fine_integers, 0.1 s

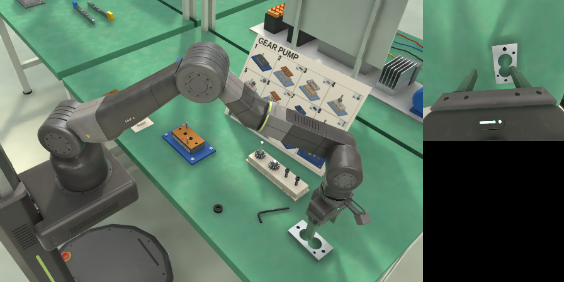R 458 -574 49, 0 0 -100, -100 6 0, 76. Base. Camera -110 -808 879, 46 55 -70, 78 -63 1
45777,-57424,4882,21495,-22878,-4,7584,0,0,0

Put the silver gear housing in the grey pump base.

42947,-57240,4701,21697,-22692,-19,7584,-12,-3,-1
